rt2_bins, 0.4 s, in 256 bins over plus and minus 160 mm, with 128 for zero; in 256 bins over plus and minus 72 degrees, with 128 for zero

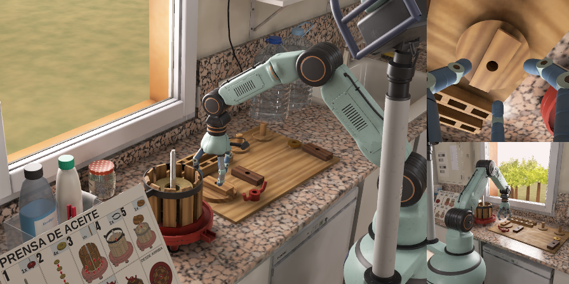R 547 91 83, 0 -1 -100, 3 100 -1, 75, tips 0 -46 147, 39 23 147, -40 23 147. Base. Camera -495 1439 1060, 55 -70 -45, -77 -63 4

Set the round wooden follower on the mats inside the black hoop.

0 127 128 122 129 128 128 119 128 128 128 128 128 128 128 128 128 128 128 128
